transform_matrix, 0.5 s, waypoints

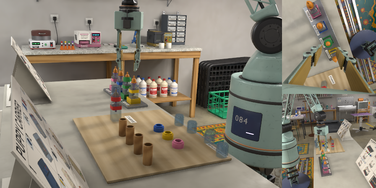R 333 -504 174, 0 0 -100, -65 76 0, 54. Base. Camera 1223 564 418, -65 -71 -26, -74 67 3
matrix: -0.762 -0.648 0.001 0.333 -0.648 0.762 0.001 -0.504 -0.001 0.000 -1.000 0.174; gripper: 0.054
base: 0.000 0.000 0.000

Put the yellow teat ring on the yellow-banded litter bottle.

matrix: -0.269 -0.963 -0.007 0.383 -0.963 0.269 0.007 -0.400 -0.005 0.009 -1.000 0.174
